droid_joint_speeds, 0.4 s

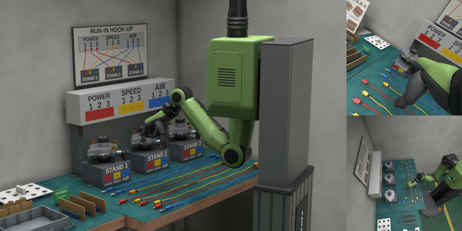R joints 2 0 135 -99 11, 440 -147 195, 3 12 -99, 99 -16 1, 47, tips 15 3 125, 15 85 126, 6 44 75, -10 40 66. Torso joints 753. Base. Camera -566 1564 733, 46 -86 -21, -88 -47 -1

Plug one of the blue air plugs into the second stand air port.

[-0.08, -0.04, -0.57, 0.94, 0.97, 0.66, 0.000, 0.012, 0.000, 0.001, -0.010, 0.000, 0.000, 0.000, -0.002, 0.000, 0.000, 0.000, 0.000, 0.000, 0.000, 0.000]
